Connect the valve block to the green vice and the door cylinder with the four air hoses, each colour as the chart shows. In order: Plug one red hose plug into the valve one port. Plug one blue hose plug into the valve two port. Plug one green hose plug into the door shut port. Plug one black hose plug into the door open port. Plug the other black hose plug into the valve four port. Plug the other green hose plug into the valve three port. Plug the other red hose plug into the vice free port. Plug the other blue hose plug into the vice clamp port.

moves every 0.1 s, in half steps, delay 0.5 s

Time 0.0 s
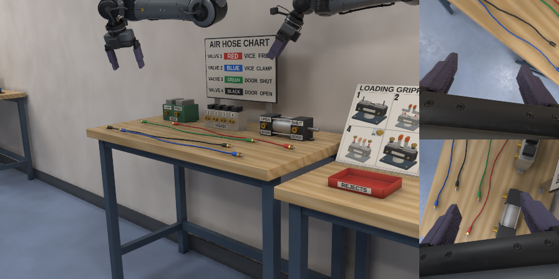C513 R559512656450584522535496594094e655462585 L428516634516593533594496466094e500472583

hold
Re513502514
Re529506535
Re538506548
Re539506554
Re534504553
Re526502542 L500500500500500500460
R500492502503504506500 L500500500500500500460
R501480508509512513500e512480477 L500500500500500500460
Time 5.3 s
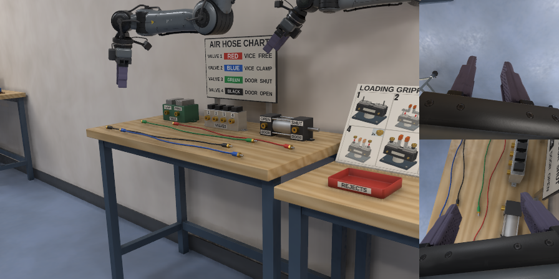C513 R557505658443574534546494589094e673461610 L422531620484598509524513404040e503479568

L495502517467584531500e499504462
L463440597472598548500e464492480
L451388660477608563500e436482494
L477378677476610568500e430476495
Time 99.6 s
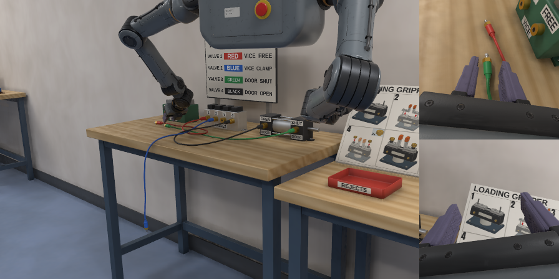C513 R614538589560483578570464438094e571520463 L448583740460554574588500547034e433487651

hold
L500500498500500500466
hold
L500500500
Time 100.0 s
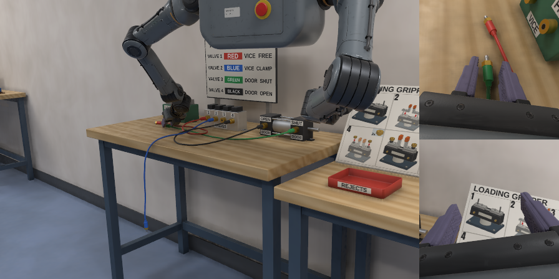C513 R614538589560483578570464438094e571520463 L447589743460554574588500547034e435494650

hold
hold
hold
L501490494
L503468485
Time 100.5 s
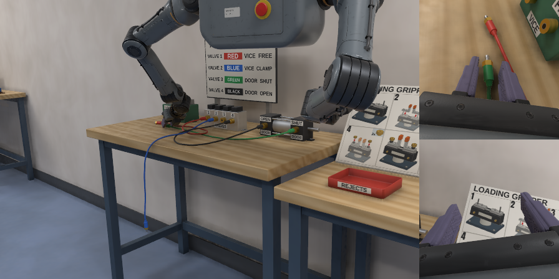C513 R614538589560483578570464438094e571520463 L447589743460554574588500547018e435494650

L509448474500504500500
L522438463500512500500
L535448459500520500500
L545468459498528500500
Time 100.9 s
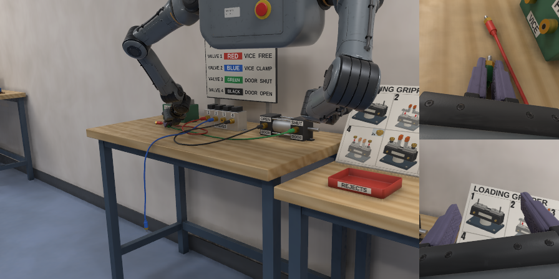C513 R614538589560483578570464438094e571520463 L447589743460554574588500547014e435494650

L547484460498534500500
L548490464500538500500
L549494466502538500500
L551496466500538500500
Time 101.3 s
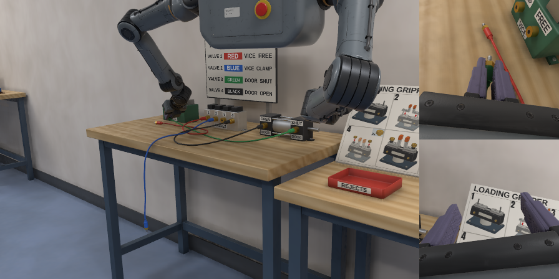C513 R614538589560483578570464438094e571520463 L451576735467554577592500539014e432474654

L550496464500536500500
L548496464500536500500
L548498464500538498500
L548498464500538498500
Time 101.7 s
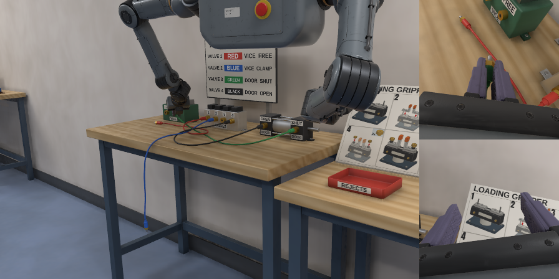C513 R614538589560483578570464438094e571520463 L461574728486555583599500516014e433466657

L550496464500536500500
L550496462500536500500
L547498460500536500500
L547498460500536500500
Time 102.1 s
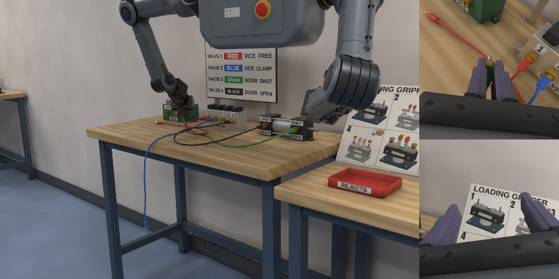C513 R614538589560483578570464438094e571520463 L473573719513555583599500484014e433464657

L550498462500536498500
L553502466498536498500e505500505
L555514479498532500500
L559528499500526500500
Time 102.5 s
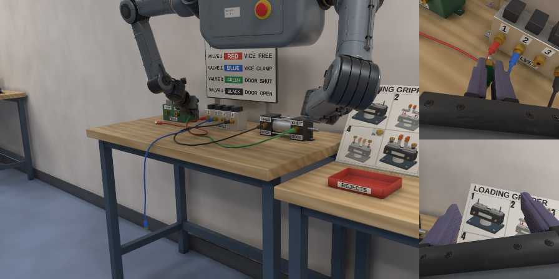C513 R614538589560483578570464438094e571520463 L484572711535555576590501457014e434463657

L551534513500516498500
L538532519
L524522518498502500500e487540476
L510508508
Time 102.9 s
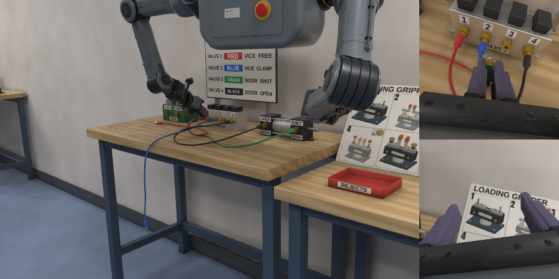C513 R614538589560483578570464438094e571520463 L496573704554555564576501435014e434464658

hold
hold
hold
hold
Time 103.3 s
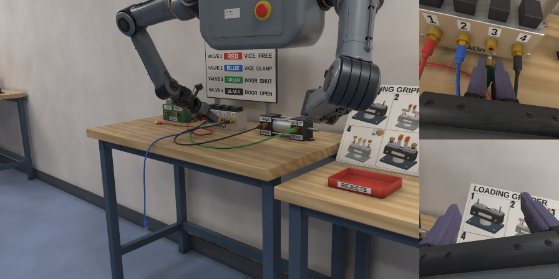C513 R614538589560483578570464438094e571520463 L505579707559554559571500429014e431474653

L507498507500500502500
L515496513499500504500
L517496515
L516496517
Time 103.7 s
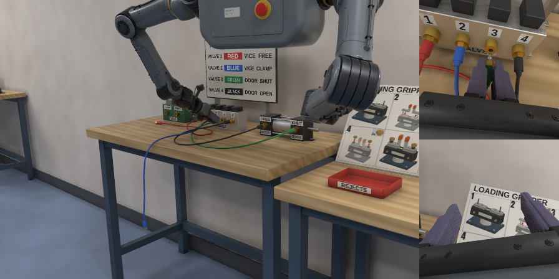C513 R614538589560483578570464438094e571520463 L505580707559555559571500429014e430476651

L518496521
L526492528
L531488533
L531486535
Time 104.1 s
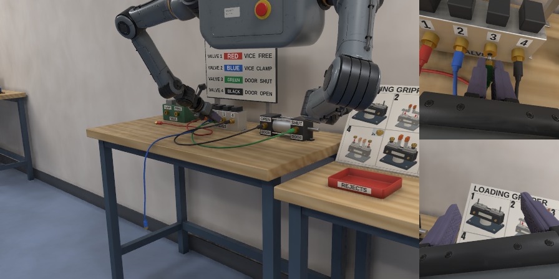C513 R614538589560483578570464438094e571520463 L507579709558557558570501429014e430476652

L521490523
L508492509
L500494502
L497498496
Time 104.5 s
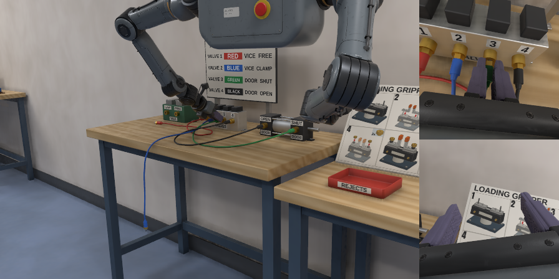C513 R613538589560483578570464438094e571520463 L509579711557559557571500429014e430477651

L497498494
hold
L497498494500500498500
hold
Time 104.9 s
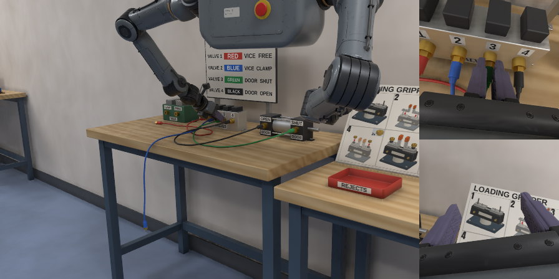C513 R614538589560483578570464438094e571520463 L510580712557558558571501429014e430478651

L497498494500500500520
hold
hold
hold
hold
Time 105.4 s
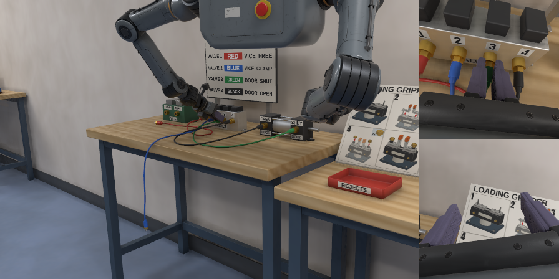C513 R614538589560483578570464438094e571520463 L510580712558557559571500429014e430479651

L500502500
L498498500
L493480495
L486460490500498500500
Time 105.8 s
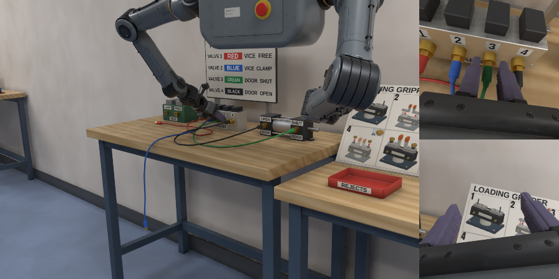C513 R614538589560483578570464438094e571520463 L509579711558557559571501429034e430478651

L471450497500490500500
L457452508500478500500
L453468521502470498500
L451486530502466498500
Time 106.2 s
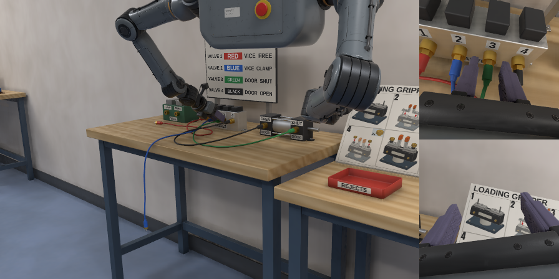C513 R614538589560483578570464438094e571520463 L509579711558557559571500429034e430478651

L449494532500464500500
L451496534500464500500
L451498534502464500500
L451498532502464502500
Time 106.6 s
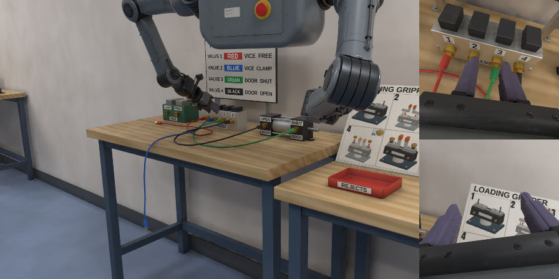C513 R614538589560483578570464438094e571520463 L501568711551557565578500438034e436461659

L451498532500464502500
L452500536500464500500
L452502536500464500500
L453504531500464500500
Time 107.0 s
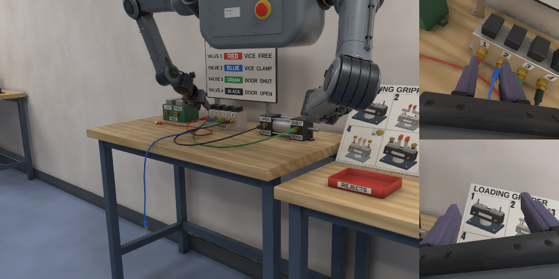C513 R614538589560483578570464438094e571520463 L491567719532556576592500461034e437459660

L453506531500466500500
L453508533500466500500
L455508533502464500500
L455510533500464502500
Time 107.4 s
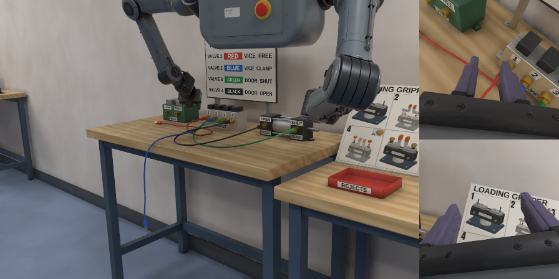C513 R614538589560483578570464438094e571520463 L479567726510556583599500488034e436460659

L457512533500464502500
L457512533500464500500
L457516531500464500500
L457516533500466500500
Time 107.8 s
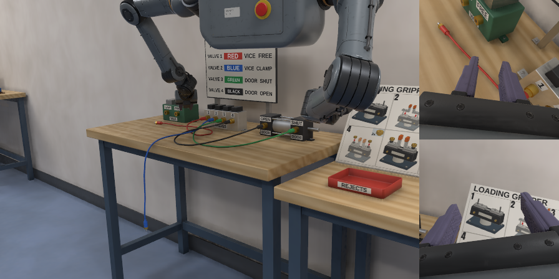C513 R614538589560483578570464438094e571520463 L468569735485555582598499519034e433466657

L459516532500466500500e515584481
L459514530500466502500
L464514525500470502500
L474510521502476500500
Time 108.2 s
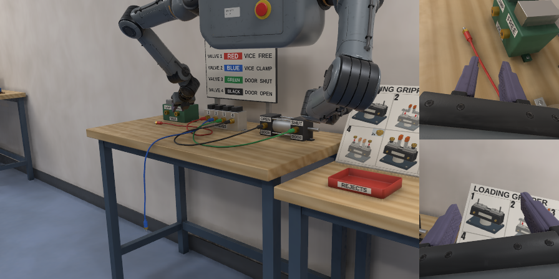C513 R614538589560483578570464438094e571520463 L458572742462555575589500545034e433480653

L486506511502486500500
hold
hold
hold
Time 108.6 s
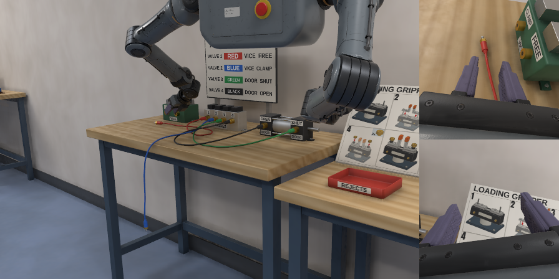C513 R614538589560483578570464438094e570519463 L450575748446554564577500564034e436493651

L486506513
L473516528
L459524542
L452528550
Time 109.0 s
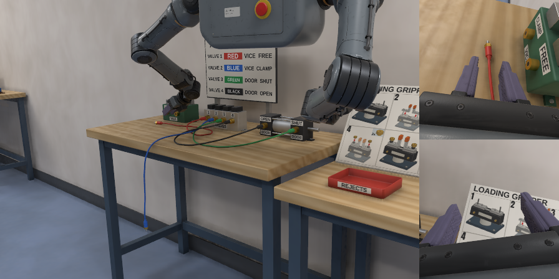C513 R614538589560483578570464438094e571520463 L447576750441554560571500570034e440499651

L456534545
L466538535
L481534520
L492526510500500500500
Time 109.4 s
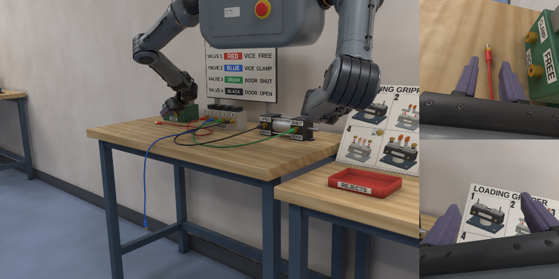C513 R614538589560483578570464438094e571520463 L443579754441554560571500570034e441500652

L496516503
hold
hold
hold
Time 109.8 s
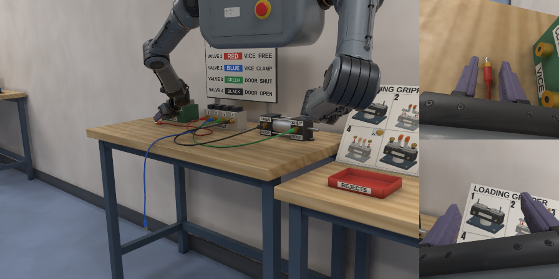C513 R614538589560483578570464438094e571520463 L434586763441554560571500571034e450505656

L500500500500500500466
hold
hold
hold
hold
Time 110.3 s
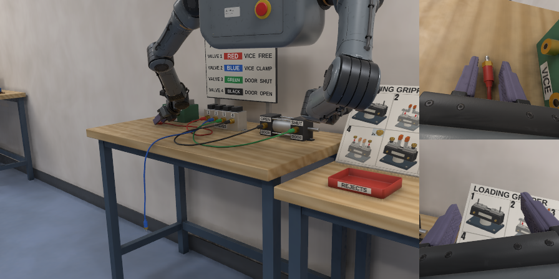C513 R614538589560483578570464438094e571520463 L433589764441554560571500570034e454508657

hold
L501490496
L506470487
L509450482498506500500
L512438479498514500500
